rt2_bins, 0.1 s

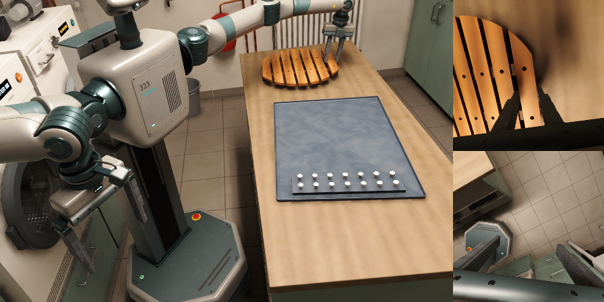R 403 -450 244, 0 0 -100, 0 -100 0, 128. L 337 883 45, -13 -9 -99, 84 52 -16, 39. Base. Camera 901 -672 791, -51 62 -60, 82 56 -12

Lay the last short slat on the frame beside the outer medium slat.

0 128 128 128 128 128 128 0 127 128 128 128 128 128 147 128 128 128
